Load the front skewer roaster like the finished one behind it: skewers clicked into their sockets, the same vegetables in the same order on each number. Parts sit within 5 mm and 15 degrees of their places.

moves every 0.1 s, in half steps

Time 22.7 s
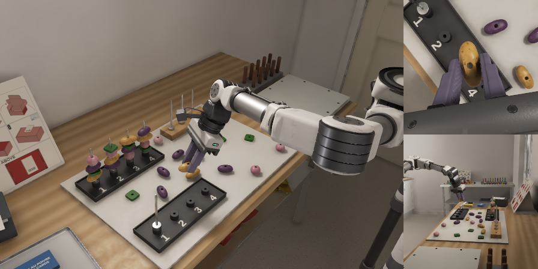C536 R501673449462591483458499591024e569599383

R441470404498462500500e514488493
R441472404498462500500e510492495
R443472408500462500500e502496500
R447474416500464500500e496498504
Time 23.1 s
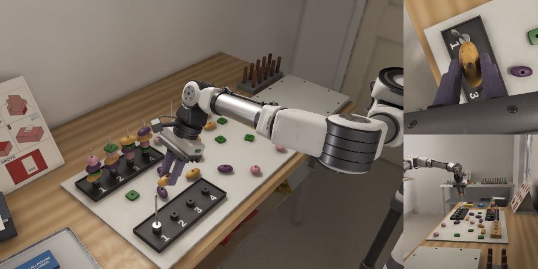C536 R487666426469591472432499573024e571597382

R454480429498470502500e492498507
R471490456498482502500
R486500479500492500500
hold
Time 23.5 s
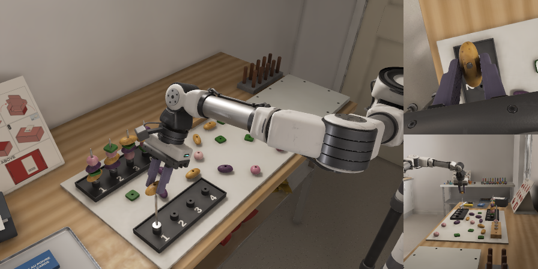C536 R482664418473591468423500564024e570598383

hold
hold
hold
R502504502
R504510502
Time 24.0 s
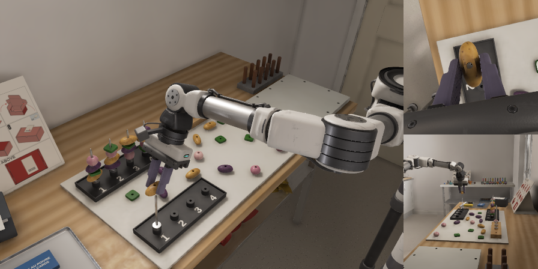C536 R482665418473591468423500564024e570598383

R502516502
R500526500
R500552500
R500580500e488536499
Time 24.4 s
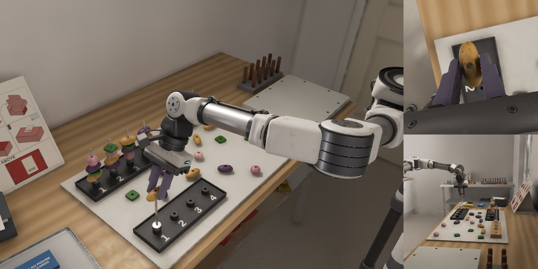C536 R483671418473591468423500564024e569601383

R500600500500500502500e486544499
R500600500e484550501
R500578500e488542501
R500550500
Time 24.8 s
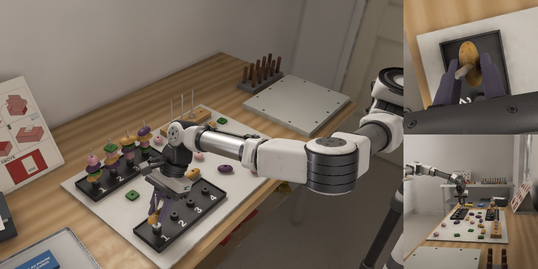C536 R483691418473591468423500564024e566611383

R500524500500500500500
hold
hold
R500500500500500500514
hold
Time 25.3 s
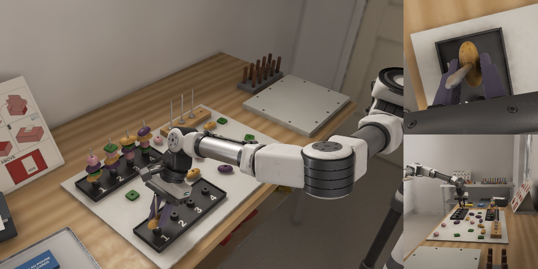C536 R483694418472591468423500564024e566613383

hold
hold
R500496502500500500508
R507482508
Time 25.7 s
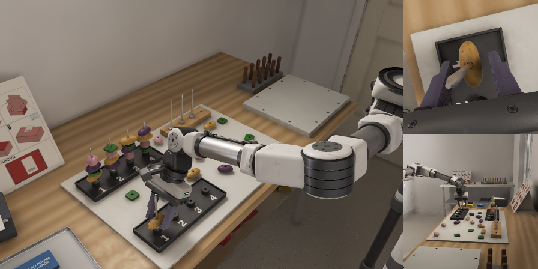C536 R483694418472591468423500564046e566613383

R515468515
R514462529500496500500
R505468544500494500500
R478486560500492500500
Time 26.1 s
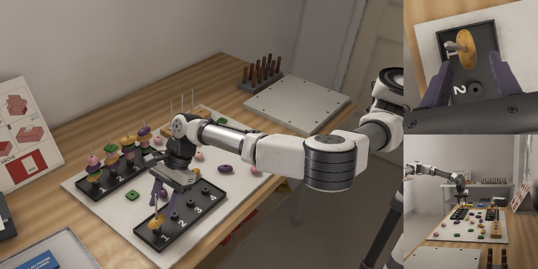C536 R485687424473591467422499563046e565609384

R451504570500492500500e441508565
R436514575500492500500
R433516573500492500500
R435516573
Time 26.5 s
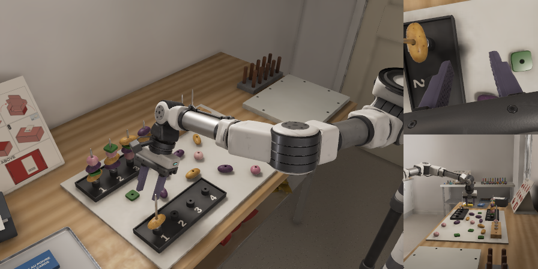C536 R473689439476591466418500558046e552613400

R437516569
R446514554e463518571
R461510535
R479504516
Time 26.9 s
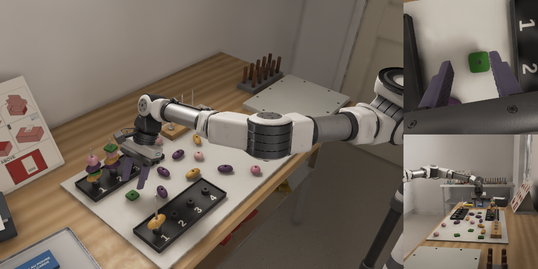C536 R462692451476591465418500557046e543618415

hold
hold
hold
R498528500500506500497
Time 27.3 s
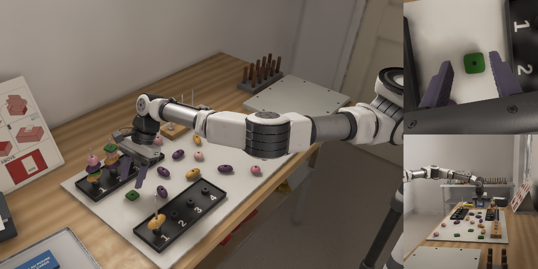C536 R461692451476591465418500557046e543618415

R498556500500512500500
R498560500500510500500
R500544498
R500522500500502500497
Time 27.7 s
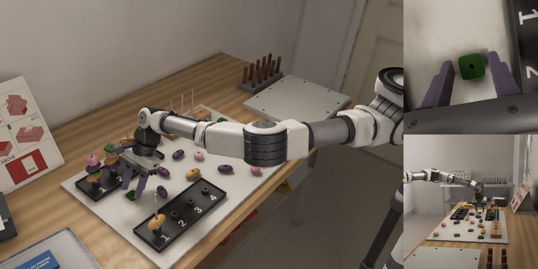C536 R461702451474591467421500562043e543624415

R500508500
R500500500500500500497
hold
R500500500500500500497
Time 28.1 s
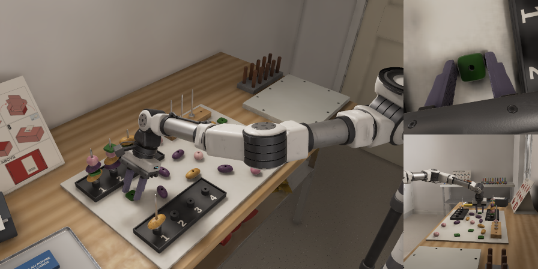C536 R461704451474591467422500562037e543625415

hold
R500500500500500500497
hold
R500496500500500500497
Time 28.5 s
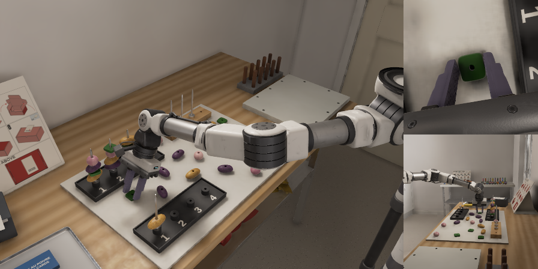C536 R461704451474591467422500562033e543625415

R504474496500500500497
R511448487e510460479
R520428470500500500497
R529420456
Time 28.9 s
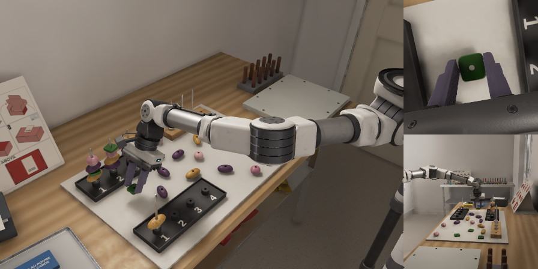C536 R464692447473591467422500562032e545618411

R534416449500502500500
R538420445
R538424441e544448444
R539428439e550446446
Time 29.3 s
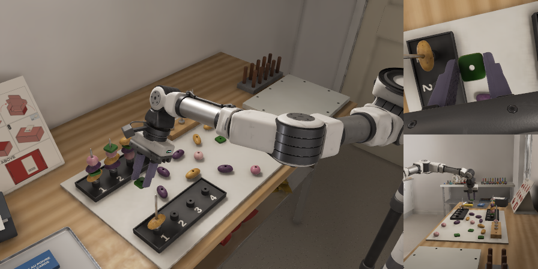C536 R471675435472590467423499563032e554607398

R541432433500502498500e554452446
R541442429e558464445
R537460431e554474452
R531480439500500500500e547484460
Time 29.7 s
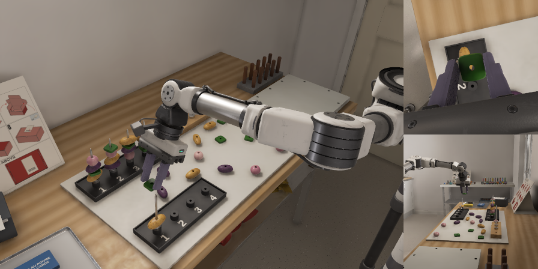C536 R480664421473591468423500564032e566599386

R517494461
R507504483
hold
hold
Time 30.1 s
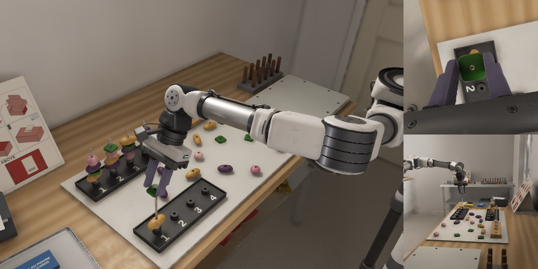C536 R481664417472591468423499564032e570598383

hold
R502504500
R502510500
R502516500
R502524500
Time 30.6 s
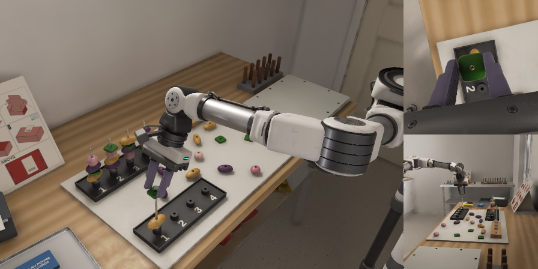C536 R482666417473591468423500564032e570599383

R500546500
R500566500
R500578500e488536499
R500578500e488534501
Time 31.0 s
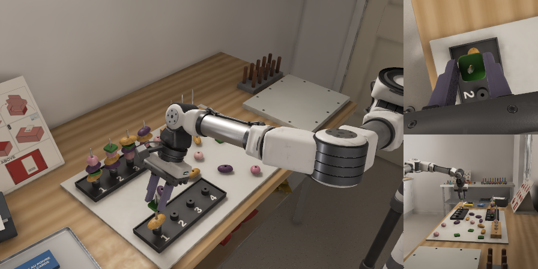C536 R482679417473591468423500564032e568606382

R500560500e492526501
R500538500
R500516500
hold
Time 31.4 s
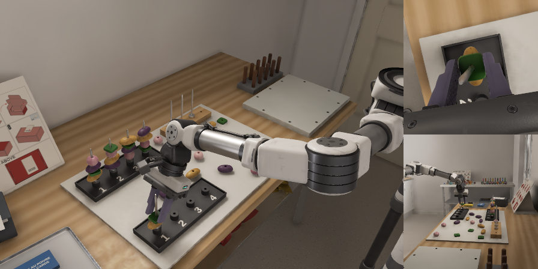C536 R482688417472590468423500564032e567610382

hold
hold
R500500500500500500514
hold
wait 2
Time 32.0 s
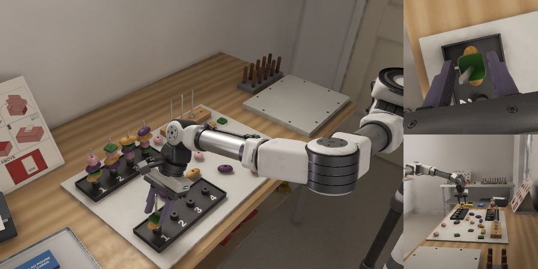C536 R482688417472590468423500564042e567610382

hold
hold
R502492504
R507478510500498500500
R509474517500488500500
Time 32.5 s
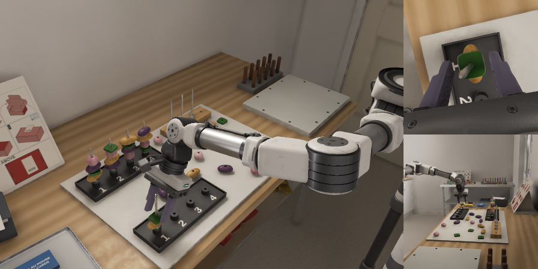C536 R483686418473591467423500564046e567609382

R508484525500476500500
R505496534500468500500
R501504538500464500500
R499506540500462500500
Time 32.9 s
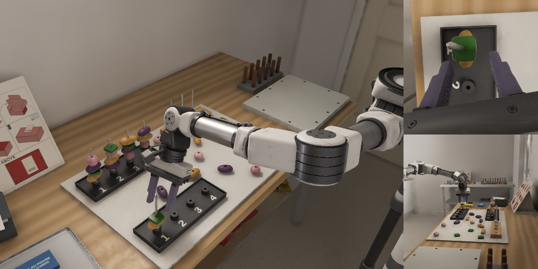C536 R484684424479591463413499549046e561609388

R499506540500460500500e459508547
R499506540500460500500
R499506540500462500500
R499506540500462500497
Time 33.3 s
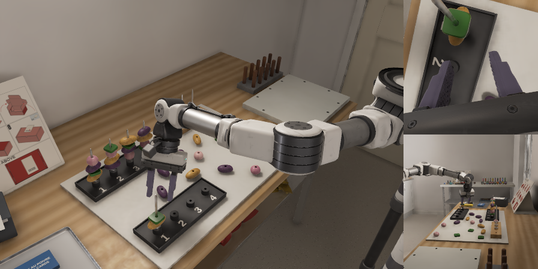C536 R484686433492591459402500518046e553612398

R499506540500462500500
R499506540500462500500
R499506540500462500500
R499506540500462500500e475512546
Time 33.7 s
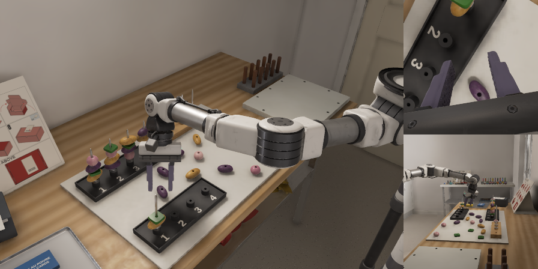C536 R483687442504591458401500490043e547616407

R501506542500462500497e477510546
R501506542500462500500
R499510540500462500500
R499512536500468500500
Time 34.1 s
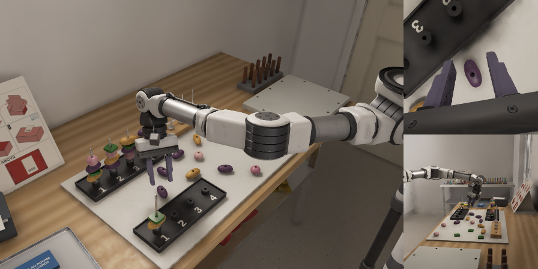C536 R484688450515591460406500465040e542619417

R500510530500476500500
R501508518500484502500
R500504506500492502497
R498500502500498500497
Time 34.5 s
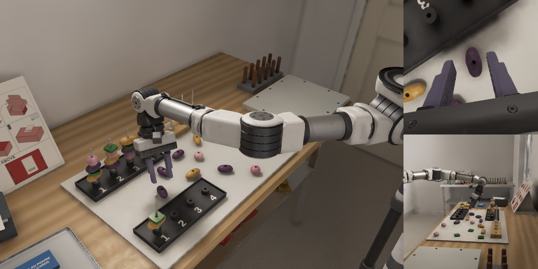C536 R484691455521591463413500450040e541622421

R500500500500500500497
R500500500500502500497
hold
hold
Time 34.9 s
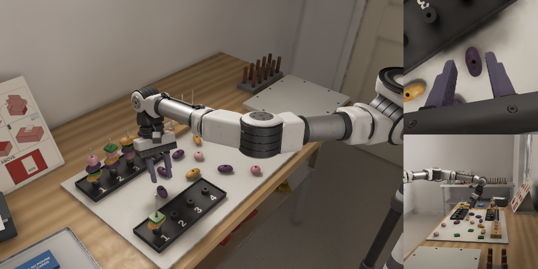C536 R484691455521591463413500451037e541622421

hold
R500534500500502500497
R500564500e495526508
R500568500500502500497
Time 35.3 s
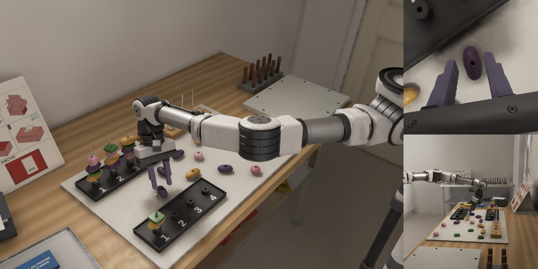C536 R484699455521590463412500452031e541625422

R498546500
R500524500500500500497
hold
R500502500500500500497
